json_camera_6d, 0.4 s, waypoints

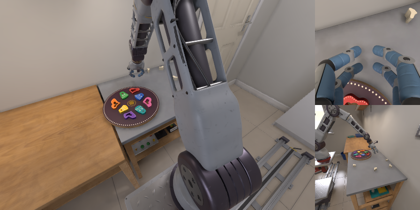R -150 -223 821, -21 26 94, 95 -18 26, 19, tips 18 -18 146, 18 17 147, -18 18 147, -18 -17 146. Camera 517, 0 -70 -72
{"arm": {"position": [-0.150, -0.223, 0.821], "rotation": [-0.236, -0.950, 0.205, 0.948, -0.180, 0.261], "gripper": 0.019, "thumb": [0.018, -0.018, 0.146], "index": [0.018, 0.017, 0.147], "middle": [-0.018, 0.018, 0.147], "ring": [-0.018, -0.017, 0.146]}}

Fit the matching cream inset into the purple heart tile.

{"arm": {"position": [-0.090, -0.314, 0.912], "rotation": [-0.140, -0.955, 0.261, 0.987, -0.115, 0.108], "gripper": 0.020, "thumb": [0.018, -0.018, 0.146], "index": [0.018, 0.018, 0.147], "middle": [-0.018, 0.018, 0.147], "ring": [-0.018, -0.018, 0.147]}}
